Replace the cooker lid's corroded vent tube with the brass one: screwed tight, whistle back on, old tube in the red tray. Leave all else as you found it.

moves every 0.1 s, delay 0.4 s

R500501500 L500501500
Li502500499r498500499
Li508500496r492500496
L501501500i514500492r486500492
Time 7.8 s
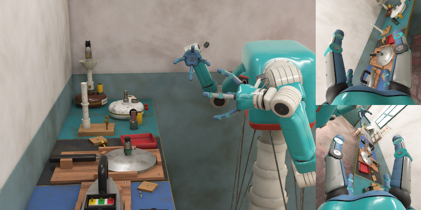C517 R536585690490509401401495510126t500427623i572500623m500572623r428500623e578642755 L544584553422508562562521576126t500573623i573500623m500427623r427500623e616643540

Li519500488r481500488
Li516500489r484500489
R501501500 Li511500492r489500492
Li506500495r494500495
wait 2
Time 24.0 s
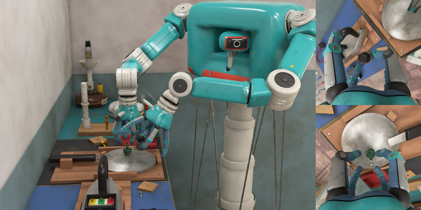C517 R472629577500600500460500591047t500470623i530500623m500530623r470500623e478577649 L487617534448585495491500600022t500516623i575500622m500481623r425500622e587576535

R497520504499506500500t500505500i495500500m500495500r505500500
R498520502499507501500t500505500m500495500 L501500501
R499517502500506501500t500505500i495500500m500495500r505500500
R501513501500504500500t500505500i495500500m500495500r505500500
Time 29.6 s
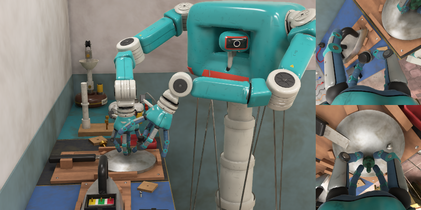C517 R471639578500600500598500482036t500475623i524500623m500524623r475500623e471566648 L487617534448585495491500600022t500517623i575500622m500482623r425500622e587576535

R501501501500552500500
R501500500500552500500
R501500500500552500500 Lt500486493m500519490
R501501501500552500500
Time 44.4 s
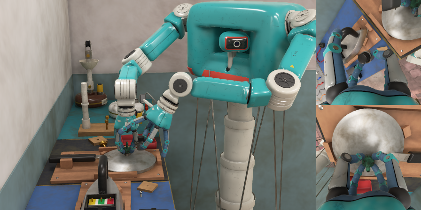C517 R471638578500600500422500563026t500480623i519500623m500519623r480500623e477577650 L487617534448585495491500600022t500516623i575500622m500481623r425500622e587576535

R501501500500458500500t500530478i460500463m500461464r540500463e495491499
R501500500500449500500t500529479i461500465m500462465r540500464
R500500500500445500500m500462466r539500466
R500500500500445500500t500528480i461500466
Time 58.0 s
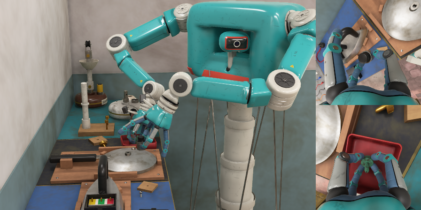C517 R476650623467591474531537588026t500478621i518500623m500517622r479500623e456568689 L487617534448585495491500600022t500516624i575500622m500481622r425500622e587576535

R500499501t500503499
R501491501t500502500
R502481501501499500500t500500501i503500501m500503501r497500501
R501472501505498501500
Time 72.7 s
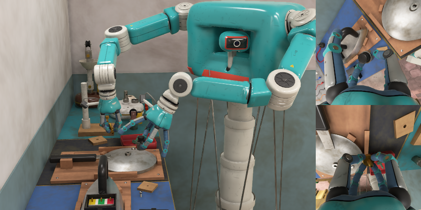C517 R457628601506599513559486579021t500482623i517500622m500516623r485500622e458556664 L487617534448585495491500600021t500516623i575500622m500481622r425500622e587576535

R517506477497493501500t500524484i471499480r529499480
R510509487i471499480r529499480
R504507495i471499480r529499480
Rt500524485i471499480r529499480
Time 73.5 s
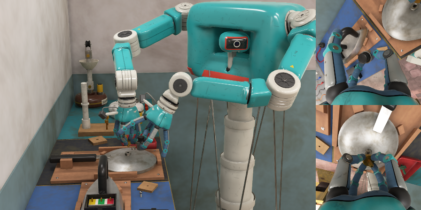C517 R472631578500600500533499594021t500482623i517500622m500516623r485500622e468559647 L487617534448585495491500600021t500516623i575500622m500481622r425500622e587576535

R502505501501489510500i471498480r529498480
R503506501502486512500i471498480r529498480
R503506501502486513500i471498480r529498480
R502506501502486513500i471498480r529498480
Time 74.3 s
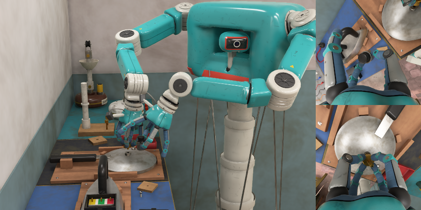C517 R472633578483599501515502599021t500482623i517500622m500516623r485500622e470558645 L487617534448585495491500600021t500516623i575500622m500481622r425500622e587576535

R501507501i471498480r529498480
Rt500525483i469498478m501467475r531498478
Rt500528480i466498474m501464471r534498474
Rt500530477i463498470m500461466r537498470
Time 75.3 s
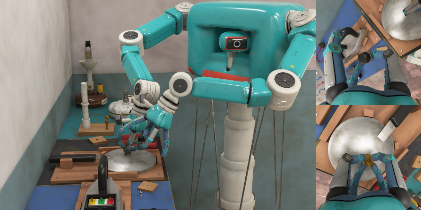C517 R472637578469595501500499600020t500483622i517500622m500516623r485500622e473559643 L487617534448585495491500600021t500516623i575500622m500481622r425500622e587576535

R500503500499518500500i462498467r538498467
R500503500499518499500i462498467r538498467
R500503501499518498500i462498467r538498467
R500502501498518498500i462498467r538498467
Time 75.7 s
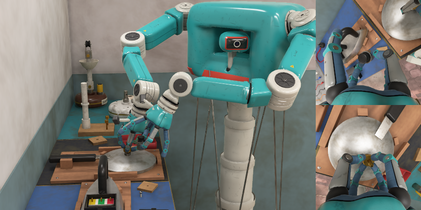C517 R472637578470595506517499599020t500483622i517500622m500516623r485500622e475560641 L487617534448585495491500600021t500516623i575500622m500481622r425500622e587576535

R500502501498518497500i462498467r538498467e503500498
R500502501498518497500i462498468r538498467
R500502501497518497500i462498468r538498467
R500502501496518497500t500525483i469498478m501467475r531498477
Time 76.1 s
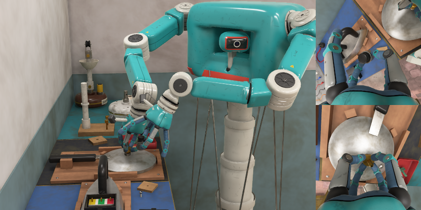C517 R472637578474596513541499591020t500483622i517500622m500516623r485500622e478561638 L487617534448585495491500600021t500516623i575500622m500481622r425500622e587576535

R500503501496518496500t500509496i488499495m500487494r512499495
R500503501497517497500t500499500i501500500m500501500r499500500
R500502501497511498500t500498500i502500501m500502500r498500500
Rt500497499i504500500m500503499r497500499
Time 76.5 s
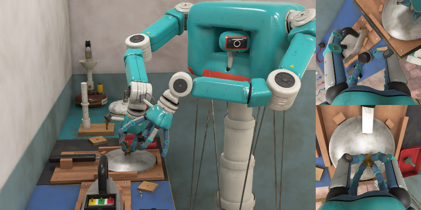C517 R472637578480597517564500577020t500483622i517500622m500516623r485500622e480562637 L487617534448585495491500600021t500516623i575500622m500481622r425500622e587576535

R500502502497498497500t500497499i505500500m500503499r496500499
R500503502496493495500t500495500i509500502m500508500r493500500
R500503502496490494500i511500503m500506501
R499503502495488494500i512500504r495500501
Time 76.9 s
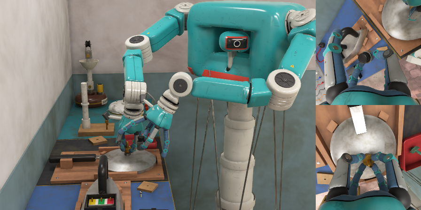C517 R472637578487598517579500561025t500480623i517500621m500518624r482500623e480562637 L487617534448585495491500600021t500516623i575500622m500481622r425500622e587576535

R500503502494487494500i505500502m500502500
R500502502494487495500i499500501
R500501501495488496500i497500499
R500501501496490496500i497500499
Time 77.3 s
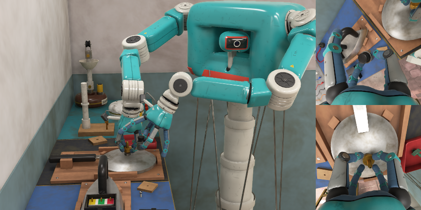C517 R472637578491599512574499568035t500476623i523500622m500524623r477500622e476563641 L487617534448585495491500600021t500516623i575500622m500481622r425500622e587576535

R500501501497494497500
hold
hold
Rt500503500i496500500m500496500r503500500
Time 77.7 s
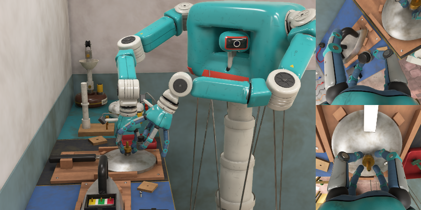C517 R472638578497600502559500581038t500475623i527500624m500526623r475500623e472564646 L487617534448585495491500600021t500516623i575500622m500481622r425500622e587576535

Rt500504500m500495500r504500500
Rt500504500i496500500m500495500r504500500
Rt500504500i495500500m500495500r504500500
Rt500504500i495500500m500495500r504500500
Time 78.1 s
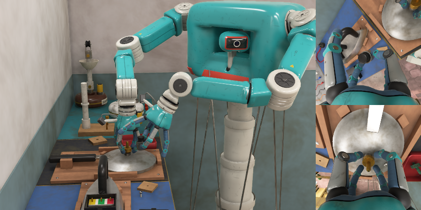C517 R472638578500600500555500584038t500475623i526500623m500526623r475500623e471564648 L487617534448585495491500600021t500516623i575500622m500481622r425500622e587576535

Rt500504500i495500500m500495500r504500500
Rt500499500i499500500m500495500r505500500
Rt500499500m500499500r505500500
Rt500502500i497500499m500497499r501500500
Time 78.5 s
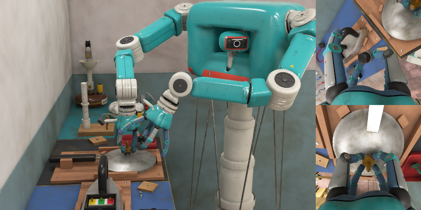C517 R472638578500600500555500584028t500479623i521500623m500520623r479500623e471564648 L487617534448585495491500600021t500516623i575500622m500481622r425500622e587576535

Rt500515494i479500490m500480489r518500490
Rt500524486i467500478m500468477r530500478
Rt500524485i466500476m500467475r532500476
Ri467500477m500468477r531500478
Rt500522486i468500478
hold
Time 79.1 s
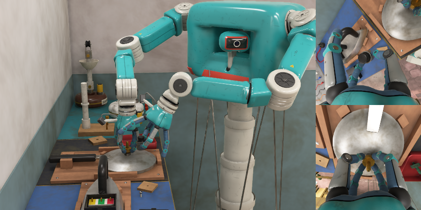C517 R472638578500600500555500584023t500481623i519500623m500517624r483500623e471564648 L487617534448585495491500600021t500516623i575500622m500481622r425500622e587576535

hold
hold
hold
R501499500
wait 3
R501499501500514500500
R501500501500529501500e499498500
R501501500500542501500
R500500500499549500500
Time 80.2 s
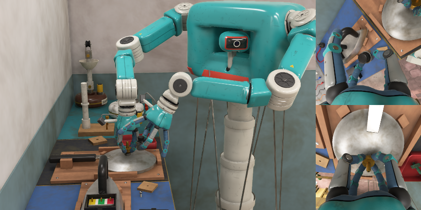C517 R472638578500600500555500584021t500482622i518500623m500516623r484500622e471564648 L487617534448585495491500600021t500516623i575500622m500481622r425500622e587576535

R501500500499552500500i468501477r530501479
R501500501500553500500
R501500501500553500500
R500501500499554500500
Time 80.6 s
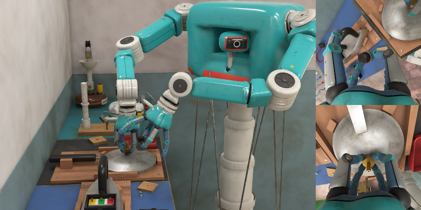C517 R472638578499600500587501549021t500482622i518500623m500516623r484500622e471564647 L487617534448585495491500600021t500516623i575500622m500481622r425500622e587576535

R500501501499554500500e500502501
R500500501500553500500
R500500501500553500500
R501501501500553501500
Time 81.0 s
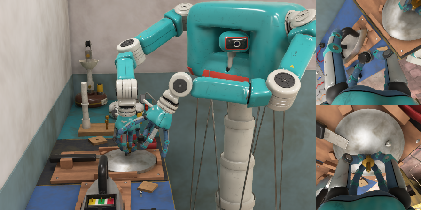C517 R471638578500600500596500472021t500482622i518500623m500516623r484500622e472567648 L487617534448585495491500600021t500516623i575500622m500481622r425500622e587576535

R501501501500553501500
R501501501500553500500i468501478m499468477r530501479
R500501501499554500500i468501478m499468478r530501480
R500501501499554500500i468501478m499468478r530501480e501504502
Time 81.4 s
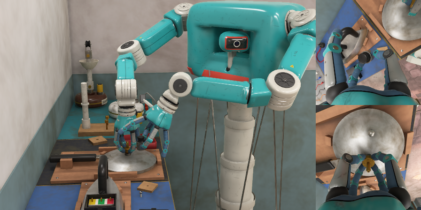C517 R471638578500600500547500412021t500482622i518500622m500516623r484500622e473569649 L487617534448585495491500600021t500516623i575500622m500481622r425500622e587576535

R501501501500553500500t500524484i466501475m499466475r531501477
R501501501500553500500t500523485i467501476m499467476r531501478
R501501501500553501500t500522486i468501478m499468478r530501480
R501501501500553501500i468501478m499468478r530501480
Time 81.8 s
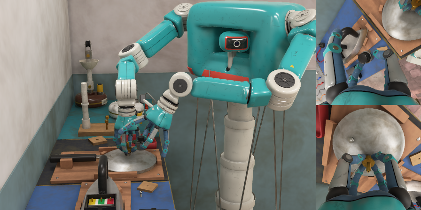C517 R471638578500600500469500405021t500482622i518500622m500516623r484500622e474572649 L487617534448585495491500600021t500516623i575500622m500481622r425500622e587576535

R501501501500553500500i468502478m499468478r530502480
R501501501499554500500i468502478m499468478r530502480
R501501501500554501500i468502478m499468478r530502480e504506502
R502501501500553501500i468502478m499468478r530502480
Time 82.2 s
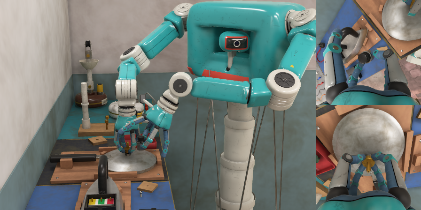C517 R471638578499600500410499456021t500483622i518500622m500516623r484500622e475575650 L487617534448585495491500600021t500516623i575500622m500481622r425500622e587576535

R502501501500553500500i468502478m498468478r530502480
R502501501499552500500t500518490i474501485m499475485r523501486
R501501501500545500500t500506497i490501496m499490496r509501496
R501501501500535500500t500499500i501500500m500501500r499500500
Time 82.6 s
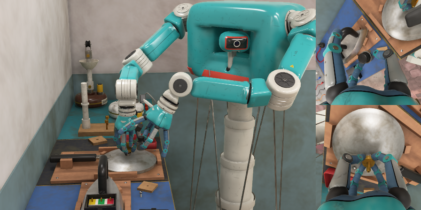C517 R471638578499600500406499534021t500483622i518500622m500516623r484500622e478578650 L487618534448585495491500600021t500516623i575500622m500481622r425500622e587576535

R501501501500521500500t500498500i502500500m500502500r498500500e501500500
R501501501500506500500t500497500i503500500m500503500r497500500
R500501500500488500500t500496500i503500500m500504500r496500500
R500501500500472500500i503500500
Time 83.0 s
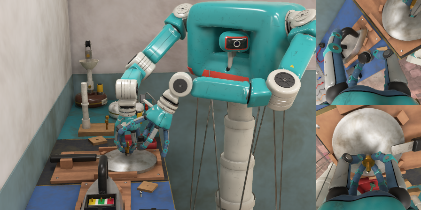C517 R471638578500600500451500587022t500482622i518500623m500517623r483500623e481582650 L487617534448585495491500600021t500516623i575500622m500481622r425500622e587576535

R500500500500458500500t500499500m500504500r496500500
R500500500500449500500t500499500i502500500m500503500
R501499500500445500500r497500500
R501500500500444500500t500499500e491490500
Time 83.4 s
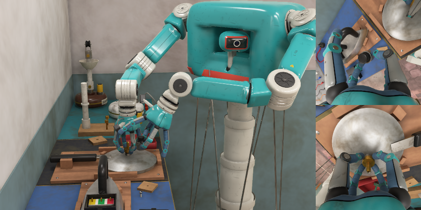C517 R471639578500600500450500587030t500478623i522500623m500521623r480500623e481581650 L487617534448585495491500600021t500516623i575500622m500481622r425500622e587576535

R500500500500445500500m500501500
R500500501500445500500
R500500501500445499500
R500500501500444499500
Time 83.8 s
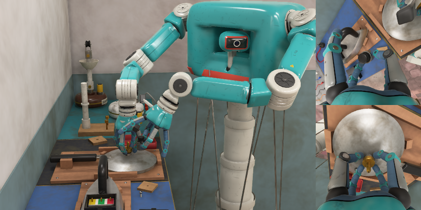C517 R472638578499600500404499528034t500476623i524500623m500524623r476500623e479579650 L487617534448585495491500600021t500516623i575500622m500481622r425500622e587576535

R501500500500445500500
R501500500500445500500
R500501500500445500500e495490498
R500501501500445500500
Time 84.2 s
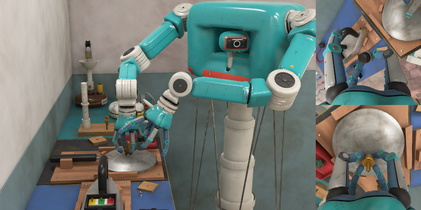C517 R471638578500600500415500448035t500476623i524500623m500524623r475500623e476575650 L487617534448585495491500600021t500516623i575500622m500481622r425500622e587576535

R500500501500444500500
R501500501501444500500
R501500500501445500500t500499500
R501500500500445500500
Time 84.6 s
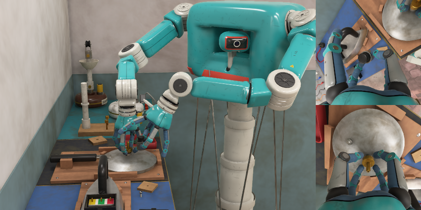C517 R471638578500600500480499402035t500476623i524500623m500525623r475500623e474572649 L487617534448585495491500600021t500516623i575500622m500481622r425500622e587576535

R501501501500445500500
R500501501500444500500e496491498
R500500500500444500500
R500500500500444500500
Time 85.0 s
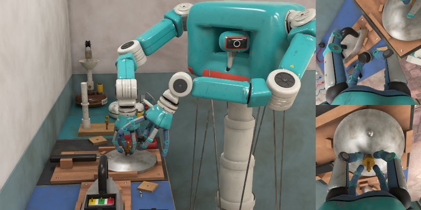C517 R471638578500600500559500419036t500476623i524500623m500525623r475500623e473569649 L487617534448585495491500600021t500516623i575500622m500481622r425500622e587576535

R501500501500445500500
R501500501500446500500t500503500i496500500m500496500r503500500
R501500500500453500500t500504500i495500500m500495500r504500500
R500501501500463500500i495500500m500495500
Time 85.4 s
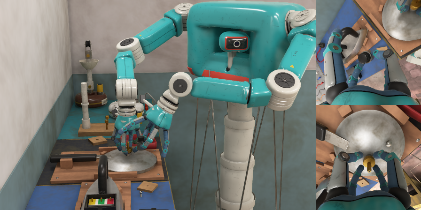C517 R471638578500600500600500490036t500475623i524500623m500525623r475500623e471566648 L487617534448585495491500600021t500516623i575500622m500481622r425500622e587576535

R501501501500479500500t500504501i495500500m500495500r504500501
Rt500504501i495500500m500494500r504500501
Rt500504500i495500500m500499500r504500500
Rt500506500i500500499r506500500
